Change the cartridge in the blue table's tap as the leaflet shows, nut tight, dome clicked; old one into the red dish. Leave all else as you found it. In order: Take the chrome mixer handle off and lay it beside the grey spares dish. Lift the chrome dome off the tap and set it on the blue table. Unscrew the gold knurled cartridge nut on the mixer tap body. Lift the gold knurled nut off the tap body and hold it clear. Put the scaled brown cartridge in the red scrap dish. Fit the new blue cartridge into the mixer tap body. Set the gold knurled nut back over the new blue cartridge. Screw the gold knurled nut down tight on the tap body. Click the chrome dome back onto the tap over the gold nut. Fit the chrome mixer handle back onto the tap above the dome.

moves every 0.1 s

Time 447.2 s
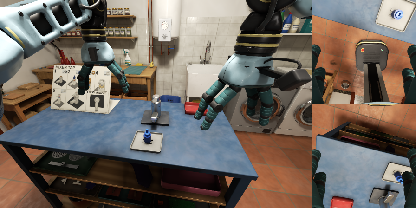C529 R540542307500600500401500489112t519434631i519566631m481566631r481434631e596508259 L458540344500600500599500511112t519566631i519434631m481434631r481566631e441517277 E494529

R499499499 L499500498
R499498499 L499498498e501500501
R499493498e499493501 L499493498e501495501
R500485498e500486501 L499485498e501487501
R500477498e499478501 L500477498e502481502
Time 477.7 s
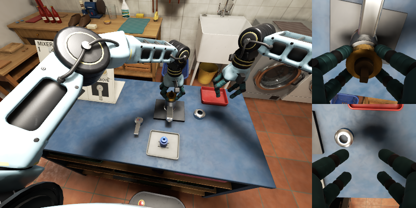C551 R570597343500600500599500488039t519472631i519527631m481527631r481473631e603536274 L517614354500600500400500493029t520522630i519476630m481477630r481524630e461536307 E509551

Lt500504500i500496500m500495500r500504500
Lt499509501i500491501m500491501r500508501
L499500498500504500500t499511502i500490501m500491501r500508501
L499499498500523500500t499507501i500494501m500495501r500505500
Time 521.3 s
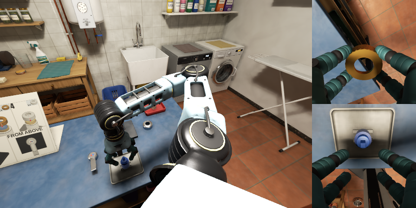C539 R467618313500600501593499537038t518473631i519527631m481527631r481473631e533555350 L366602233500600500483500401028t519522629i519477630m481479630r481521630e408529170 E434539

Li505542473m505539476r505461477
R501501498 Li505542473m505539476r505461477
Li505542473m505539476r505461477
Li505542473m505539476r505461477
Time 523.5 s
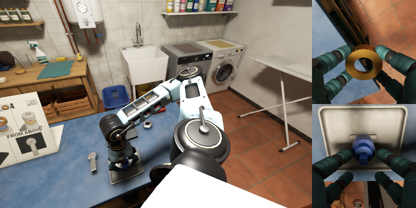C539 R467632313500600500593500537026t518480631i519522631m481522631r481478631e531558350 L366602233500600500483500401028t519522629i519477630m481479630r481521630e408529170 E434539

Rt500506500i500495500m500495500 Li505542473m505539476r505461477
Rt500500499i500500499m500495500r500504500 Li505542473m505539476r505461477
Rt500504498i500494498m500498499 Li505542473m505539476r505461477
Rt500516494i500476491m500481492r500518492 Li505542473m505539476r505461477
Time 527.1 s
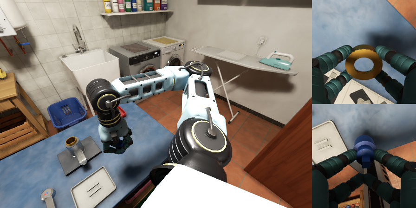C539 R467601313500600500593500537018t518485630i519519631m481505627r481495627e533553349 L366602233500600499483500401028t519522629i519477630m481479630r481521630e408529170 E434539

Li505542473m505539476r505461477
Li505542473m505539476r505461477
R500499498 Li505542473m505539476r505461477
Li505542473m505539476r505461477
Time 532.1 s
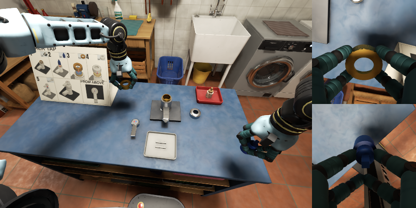C551 R572596284500600500561500421018t518485631i519518631m481505625r481495625e626548231 L467597358500600499401500489028t519522629i519477630m481479630r481521630e419525301 E508551

Rm500484487r500517487 Li505542473m505539476r505461477
Rr500516488 Li505542473m505539476r505461477
Rm500485488r500515488 Li505542473m505539476r505461477
Li505542473m505539476r505461477
Rm500486489r500514489 Li505542473m505539476r505461477
Rt500526487i500459472m500483488r500518488 Li505542473m505539476r505461477
R494499504500498500500t500529484i500455466m500478484r500523484 Li505542473m505539476r505461477
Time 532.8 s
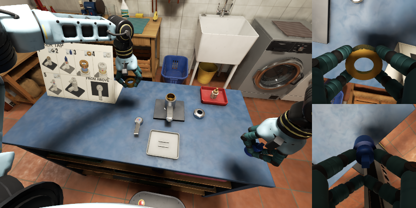C551 R573596283500600500559500419018t518485631i519518631m481505623r481495623e626548228 L470597359500600499400500491028t519522629i519477630m481479630r481521630e421525303 E509551

R488499512500495500500m500476483r500524483 Li505542473m505539476r505461477
R477498526500491500500t500530484i500455466m500475483r500525483 Li505542473m505539476r505461477
R466498539500486500500r500526483 Li505542473m505539476r505461477
R457497548500483500500m500474482 Li505542473m505539476r505461477
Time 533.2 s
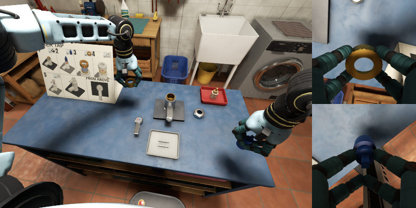C551 R567596290500600499566499425018t518485631i519518631m481505623r481495624e624546240 L470597359500600500400500491028t519522629i519477630m481479630r481521630e420525303 E509551

R453497552501481500500m500473482 Li505542473m505539476r505461477
R452497553501481500500m500473481r500527481e465489567 Li505542473m505539476r505461477
R452497553502481501500m500472480r500528480 Li505542473m505539476r505461477
R452497554502480501500m500473480r500527480 Li505542473m505539476r505461477
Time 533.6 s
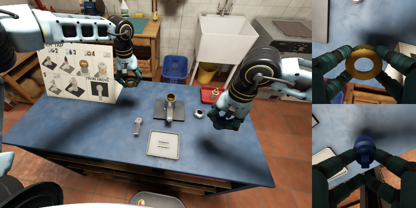C551 R552595308501600499581499441018t518485631i519518631m481504625r481495625e613542263 L470597359500600500400500491028t519522629i519477630m481479630r481521630e421525302 E509551

R452497554501480501500t500529484r500528480 Li505542473m505539476r505461477
R452497554501480501500i500456467m500473480 Li505542473m505539476r505461477
R452497554502481501500 Li505542473m505539476r505461477
R452497553502481501500 Li505542473m505539476r505461477
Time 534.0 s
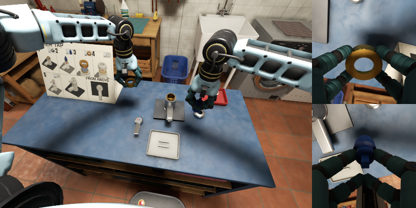C551 R536594327500600498592499461018t518485631i519518631m481504625r481495626e596541280 L470597359500600500400500491028t519522629i519477630m481479630r481521630e421525302 E509551

R453497553502481501500t500528485i500456469m500473481r500527481 Li505542473m505539476r505461477
R455501551502481500500 Li505542473m505539476r505461477
R459508547502482500500 Li505542473m505539476r505461477
R470516534502487500500t500527486i500457470m500474482 Li505542473m505539476r505461477
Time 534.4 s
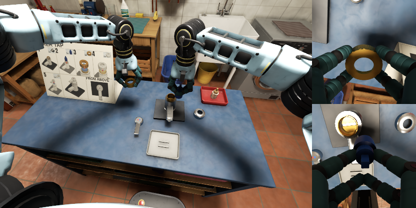C551 R521595344501600498598499482018t518485631i519518631m481504626r481495626e574543290 L470597359500600500400500491028t519522629i519477630m481479630r481521630e421525302 E509551

R482521519i500458471r500526482 Li505542473m505539476r505461477
R493516507502497501500m500475482 Li505542473m505539476r505461477
R499509501t500526487i500459472m500475483r500525483 Li505542473m505539476r505461477
Rm500476483 Li505542473m505539476r505461477
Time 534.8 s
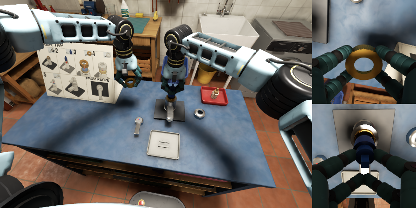C551 R516601349500600499599500489018t518485631i519518631m481504626r481495626e567546292 L470597358500600499400500491028t519522629i519477630m481479630r481521630e421525302 E509551

R501500499502500500500 Li505542473m505539476r505461477
Li505542473m505539476r505461477
R501499499501500500500 Li505542473m505539476r505461477
Rt500525488i500460473m500476484r500524484 Li505542473m505539476r505461477
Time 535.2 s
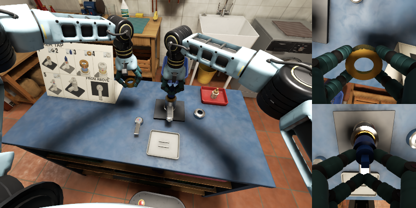C551 R516601350500600500599500489018t518484631i519518631m481504626r481495626e567546292 L470597359500600499400500491028t519522629i519477630m481479630r481521630e421525302 E509551

R501500499 Li505542473m505539476r505461477
R501502499 Li505542473m505539476r505461477
R501504500 Li505542473m505539476r505461477
R501505500 Li505542473m505539476r505461477
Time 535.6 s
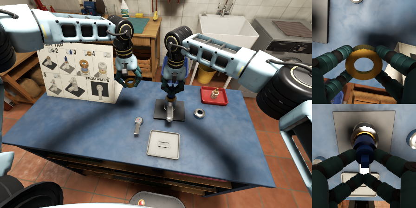C551 R516602350500600500599500489018t518484631i519518631m481504626r481494626e567546292 L470597359500600499400500491028t519522629i519477630m481479630r481521630e421525302 E509551

R501506499 Li505542473m505539476r505461477
R501506498 Li505542473m505539476r505461477
R501506498 Li505542473m505539476r505461477
R501506498 Li505542473m505539476r505461477
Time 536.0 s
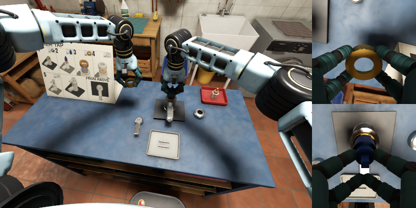C551 R517603350500600500599500489018t518484631i519518631m481504626r481494626e567547292 L470597359500600499400500491028t519522629i519477630m481479630r481521630e421525302 E509551

R501506499 Li505542473m505539476r505461477
R501506499 Li505542473m505539476r505461477
R501505499 Li505542473m505539476r505461477
R501505498 Li505542473m505539476r505461477
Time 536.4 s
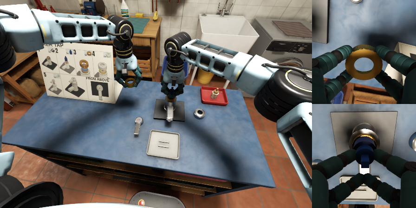C551 R517606350500600500599500489018t518484631i519518631m481504626r481494626e567548292 L470597359500600499400500491028t519522629i519477630m481479630r481521630e421525302 E509551

R501506498 Li505542473m505539476r505461477
R501506498 Li505542473m505539476r505461477
R501506499 Li505542473m505539476r505461477
R501506499 Li505542473m505539476r505461477
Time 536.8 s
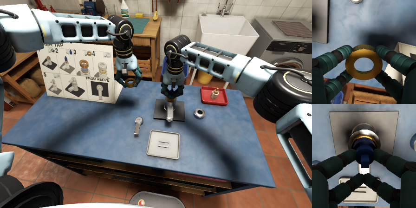C551 R517608350500600500599500489018t518484631i519518631m481504626r481494626e567549292 L470597359500600499400500491028t519522629i519477630m481479630r481521630e421525302 E509551

R501506498 Li505542473m505539476r505461477
R501506498 Li505542473m505539476r505461477
R501506498 Li505542473m505539476r505461477
R501505499 Li505542473m505539476r505461477
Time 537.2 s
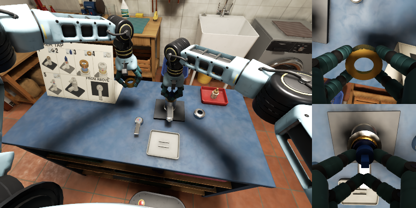C551 R517610350500600500599500489018t518484631i519518631m481504626r481494626e567550292 L470597359500600499400500491028t519522629i519477630m481479630r481521630e421525302 E509551

R501504499 Li505542473m505539476r505461477
R501503499 Li505542473m505539476r505461477
Li505542473m505539476r505461477
Li505542473m505539476r505461477
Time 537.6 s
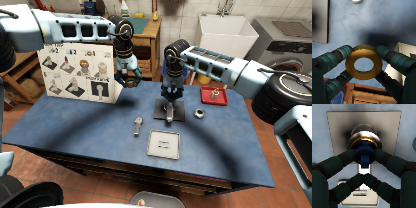C551 R517611350500600501599500489018t518484631i519518631m481504626r481494626e567551292 L470597359500600500400500491028t519522629i519477630m481479630r481521630e421525303 E509551

Li505542473m505539476r505461477
Li505542473m505539476r505461477
R501499499 Li505542473m505539476r505461477
Li505542473m505539476r505461477
Li505542473m505539476r505461477
R501500499 Li505542473m505539476r505461477
R501499498 Li505542473m505539476r505461477
Li505542473m505539476r505461477
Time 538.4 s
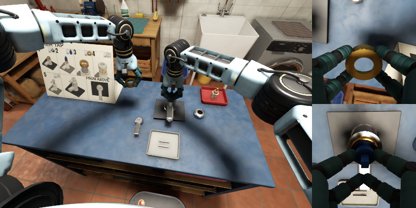C551 R517611350500600500599500489018t518484631i519518631m481504626r481494626e567551292 L470597359500600499400500491028t519522629i519477630m481479630r481521630e421525302 E509551

Rm500477484 Li505542473m505539476r505461477
Rm500478484r500523484 Li505542473m505539476r505461477
Rm500480484r500521484 Li505542473m505539476r505461477
R501500499t500515494i500475488m500489492r500512492 Li505542473m505539476r505461477
R501501499t500501500i500498500m500502500r500498500 Li505542473m505539476r505461477
Rt500498500i500502500m500505501r500494501 Li505542473m505539476r505461477
Rt500496500i500504500m500507501r500492501 Li505542473m505539476r505461477
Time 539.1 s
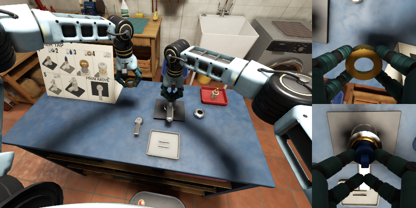C551 R517611350500600500599500489022t518482631i519520631m481507626r481492626e567551292 L470597359500600500400500491028t519522629i519477630m481479630r481521630e421525302 E509551

Rt500491499i500508499m500515502r500486502 Li505542473m505539476r505461477
Rt500489499i500511499m500517503r500484503 Li505542473m505539476r505461477
Rt500493500i500506500m500515503r500487503 Li505542473m505539476r505461477
Ri500501501m500510503r500491503 Li505542473m505539476r505461477
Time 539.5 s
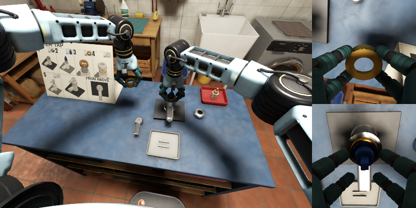C551 R517612350500600500599500489039t518473630i519528631m481521629r481478629e567551292 L470597359500600499400500491028t519522629i519477630m481479630r481521630e421525302 E509551

Rt500501501 Li505542473m505539476r505461477
Li505542473m505539476r505461477
Li505542473m505539476r505461477
Li505542473m505539476r505461477
R500495498 Li505542473m505539476r505461477
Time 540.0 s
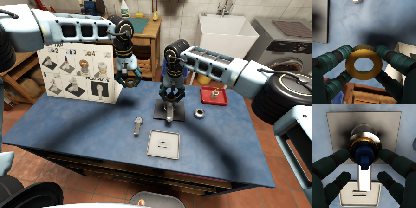C551 R517612350500600500599500489038t518473631i519527632m481528631r481472631e567551292 L470597359500600499400500491028t519522629i519477630m481479630r481521630e421525302 E509551

R500487498 Li505542473m505539476r505461477
R502474498m500499500r500501500 L504499498i505542473m505539476r505461477
R504459498 L513499497i505542473m505539476r505461477
R516456497t500490500i500510500m500509500r500491500 L527499496i505542473m505539476r505461477
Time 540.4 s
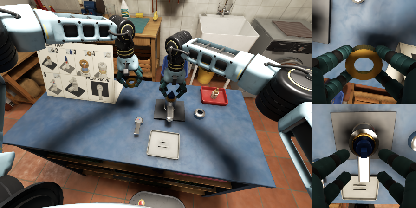C551 R517602350500600501599500489039t518473631i519527632m481528631r481472631e568548292 L472597358500600499400500491028t519522629i519477630m481479630r481521630e422525302 E509551

R536465494 L545498495i505542473m505539476r505461477
R556480491 L560498494i505542473m505539476r505461477
R568492490 L569498493i505542473m505539476r505461477
R573499490 L572499492i505542473m505539476r505461477
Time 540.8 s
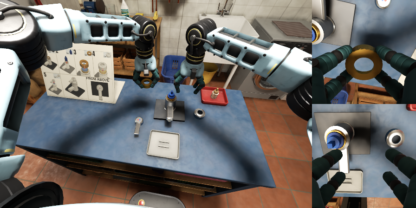C551 R532596348500600501599500489057t518464631i519536632m481536631r481464631e581543288 L489597357500600499400499491028t519522629i519477630m481479630r481521630e435525306 E509551

R573502489499500500500 L571499492i505542473m505539476r505461477
R572503489 L566504492i505542473m505539476r505461477
R571503489 L557514492i505542473m505539476r505461477
R564502490 L542523494i505542473m505539476r505461477
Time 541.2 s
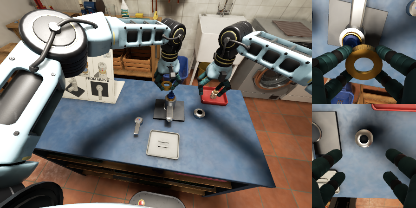C551 R559597345499600501599501489058t518463631i519537632m481537631r481464631e597545280 L513599355499600499400499491028t519522629i519477630m481479630r481521630e453530307 E509551

R550502492 L524526496i505542473m505539476r505461477
R532501494 L509521499i505542473m505539476r505461477
R516500497 L500512499i505542473m505539476r505461477
Li505542473m505539476r505461477
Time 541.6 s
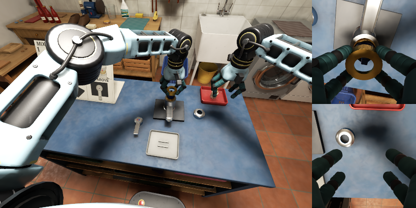C551 R570597343500600500599500489058t518463631i519537632m481537631r481464631e603545274 L517606354500600499400499491028t519522629i519477630m481479630r481521630e459535307 E509551

Li505542473m505539476r505461477
Li505542473m505539476r505461477
L499499499i505542473m505539476r505461477
Li505542473m505539476r505461477
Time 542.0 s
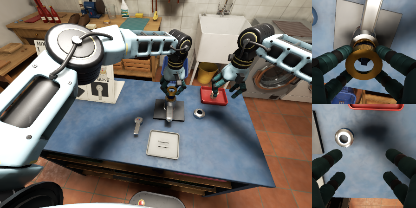C551 R570597343500600500599500489058t518463631i519537632m481537631r481464631e604545274 L517606355500600499400500491028t519522629i519477630m481479630r481521630e459535307 E509551

L498501499i505542473m505539476r505461477
L498503498i505542473m505539476r505461477
L498505497i505542473m505539476r505461477
L499506498i505542473m505539476r505461477
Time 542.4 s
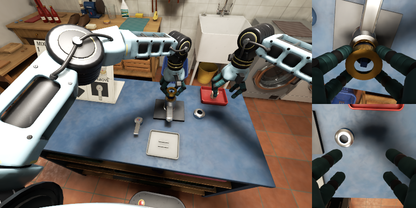C551 R570597343500600500599500489058t518463631i519537632m481537631r481464631e604545274 L517608354500600499400500491028t519522629i519477630m481479630r481521630e459536307 E509551

L499506498i505542473m505539476r505461477
L499506499i505542473m505539476r505461477
L499506498i505542473m505539476r505461477
L499506499i505542473m505539476r505461477
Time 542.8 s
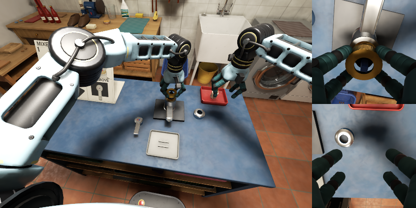C551 R570597343500600500599500489058t518463631i519537632m481537631r481464631e604545274 L517610354500600499400500491028t519522629i519477630m481479630r481521630e459537307 E509551

L498506498i505542473m505539476r505461477
L498506499i505542473m505539476r505461477
L498506498i505542473m505539476r505461477
L499506499i505542473m505539476r505461477
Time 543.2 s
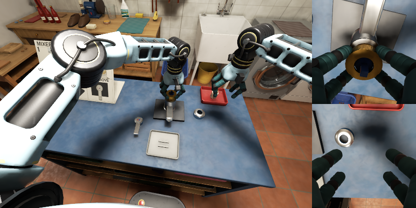C551 R570597343500600500599500489058t518463631i519537632m481537631r481464631e604545274 L517612354500600499400500491028t519522629i519477630m481479630r481521630e459538307 E509551

L499506499i505542473m505539476r505461477
L499506499i505542473m505539476r505461477
Li505542473m505539476r505461477
L499502498i505542473m505539476r505461477
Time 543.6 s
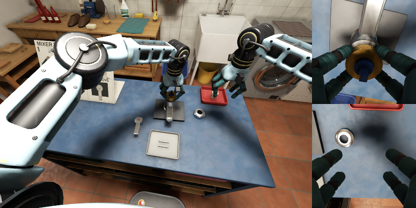C551 R570597343500600500599500489058t518463631i519537632m481537631r481464631e604545274 L517614354500600499400500491028t519522629i519478630m481479630r481521630e459539307 E509551

Li505542473m505539476r505461477
Li505542473m505539476r505461477
Li505542473m505539476r505461477
Li505542473m505539476r505461477
L499500498500510500500i505542473m505539476r505461477
L499500498500532500500i505542473m505539476r505461477
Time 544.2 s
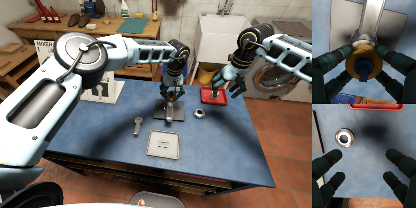C551 R570597344500600500599500489058t518463631i519537632m481537631r481464631e604545274 L517614354500600500400500493028t519522629i519478630m481479630r481521630e459539307 E509551

L499501498500553499500i505542473m505539476r505461477
L499501498499566499500i505542473m505539476r505461477
L499501498499570499500i505542473m505539476r505461477
L499501498500571500500i505542473m505539476r505461477
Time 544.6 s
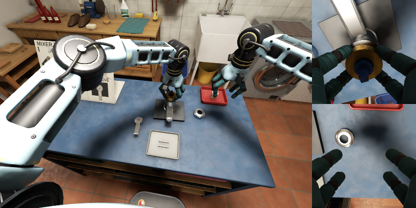C551 R570597343500600500599500489058t518463631i519537632m481537631r481464631e604545274 L517614354500600499418500557028t519522629i519478630m481479630r481521630e458541308 E509551

L499501498500572500500i505542473m505539476r505461477
L499501498500572500500i505542473m505539476r505461477
L499501499500572500500i505542473m505539476r505461477
L499501499500572500500i505542473m505539476r505461477e502505500
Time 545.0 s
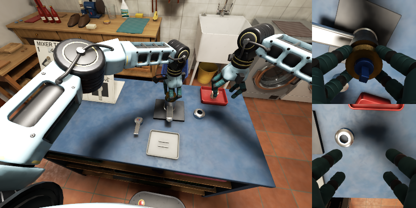C551 R570597344500600500599500489058t518463631i519537632m481537631r481464631e604545274 L517614354500600500486500599028t519522629i519478630m481479630r481521630e457543309 E509551

L499501499500572499500i505542473m505539476r505461477
L499501499499572500500i505542473m505539476r505461477
L499501499499571500500i505542473m505539476r505461477
L499501499500571500500i505542473m505539476r505461477
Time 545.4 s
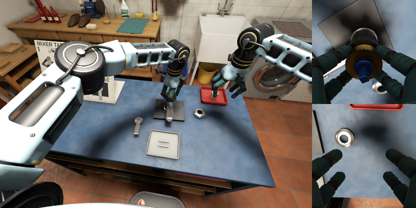C551 R570597344500600500599500489058t518463631i519537632m481537631r481464631e604545275 L517614354500600499564501576028t519522629i519477630m481479630r481521630e457544309 E509551

L499501499500572499500i505542473m505539476r505461477
L499501499500572499500i505542473m505539476r505461477
L499501499500572500500i505542473m505539476r505461477
L499501499500572500500i505542473m505539476r505461477
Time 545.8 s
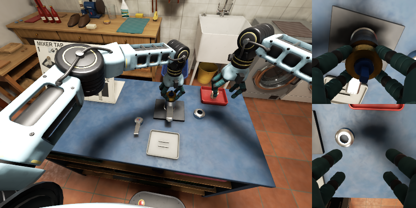C551 R570597344500600500599500489058t518463631i519537632m481537631r481464631e604545275 L517614354500600499600500504028t519522629i519477630m481479630r481521630e457546309 E509551

L499501499500572500500i505542473m505539476r505461477
L499501500500571500500i505542473m505539476r505461477
L499501499500571499500i505542473m505539476r505461477
L499501499500572499500i505542473m505539476r505461477
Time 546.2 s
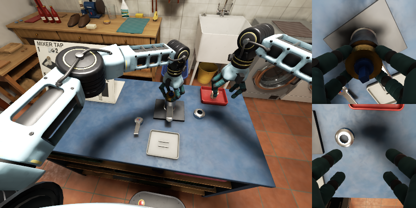C551 R570597344500600500599500489058t518463631i519537632m481537631r481464631e604545275 L517614354500600499570500429028t519522629i519478630m481479630r481521630e456547310 E509551

L500501499500572500500i505542473m505539476r505461477
L500501499500572500500i505542473m505539476r505461477
L500501499500572500500i505542473m505539476r505461477e503502499
L500501499500572500500i505542473m505539476r505461477
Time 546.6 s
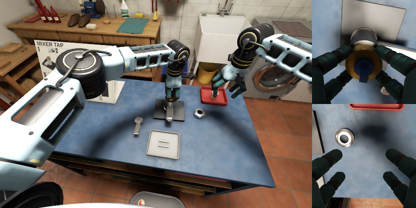C551 R570597344500600500599500489058t518463631i519537632m481537631r481464631e604545275 L517614354500600500494500400028t519522629i519478630m481479630r481521630e456548310 E509551

L500500499500561500500t499485495i503526489m503524490r503476490
L500499499499540500500t500499499i500503499m500502499r500498499
L500498499t500502500i500498500m500498500r500502500
Lt500503500i500496500m500496500r500503500
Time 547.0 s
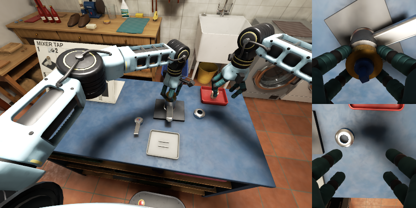C551 R570597344500600500599500489058t518463631i519537632m481537631r481464631e604545274 L517614354499600499443499418032t519524630i519475630m481477630r481523630e456548309 E509551

Lt500507500i500493500m500492500r500508500
Lt499509501i500491501m500490501r500509501
L499499499501490500500i500494501r500510501
L498499499501468500500t499503501m500496501r500505501
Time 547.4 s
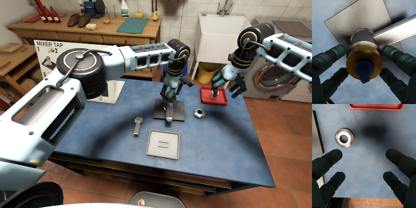C551 R570597344500600500599500489058t518463631i519537632m481537631r481464631e604545274 L517614354499600499444499417048t519532630i519468631m481468631r481532631e456548309 E509551

L498499500501447500500r500501500
L498499499500434500500
L498500499500430500500
L499500499500429500500
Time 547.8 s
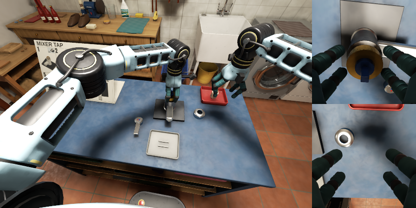C551 R570597344500600500599500489058t518463631i519537632m481537631r481464631e604545274 L517614354499600499508499400050t518533631i519467631m481467631r481533631e456548309 E509551

L499500499501429500500
L499499499501429500500
L498499498500429500500e504495500
L498499498500428500500
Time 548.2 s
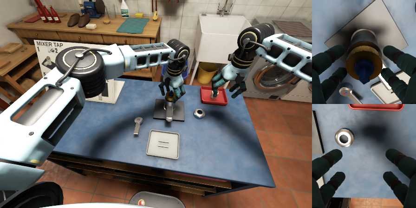C551 R570597344500600500599500489058t518463631i519537632m481537631r481464631e604545274 L517614354500600499579500438050t518533631i519467631m481467631r481533631e456547309 E509551

L499499499500428501500
L499499499500429501500
L499499499500429501500
L498499499501429500500
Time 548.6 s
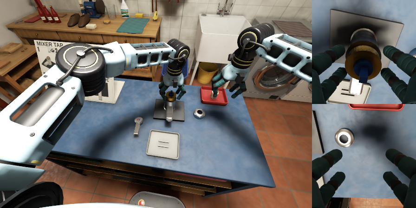C551 R570597344500600500599500489058t518463631i519537632m481537631r481464631e604545274 L517614355500600499599501517050t518533631i519467631m481467631r481533631e457545309 E509551

L498499498501429500500
L498499498500429500500
L499500498500429500500
L499500499500429501500
